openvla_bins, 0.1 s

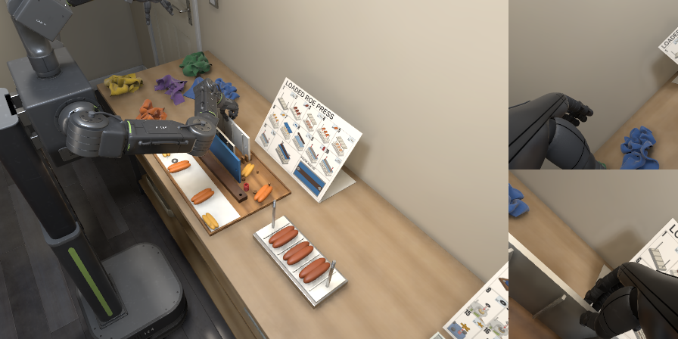R -102 -208 1537, 0 70 71, 83 -39 39, 2, tips 12 30 104, 20 45 105, 5 45 105, -8 34 50, -18 33 45. L -365 -586 1460, 17 63 76, -86 47 -19, 81, tips 13 10 103, 18 -89 104, 3 -90 105, -11 -90 102, -24 -88 86. Base. Camera 1082, 0 -70 -71

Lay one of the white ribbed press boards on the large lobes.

128 123 123 128 128 128 0 128 128 128 128 128 128 128 128 128 128 128 127 128 128 128 128 128 128 128 128 128 255 128 128 128 128 128 128 128 128 128 128 128 128 128 128 128 128 128 128
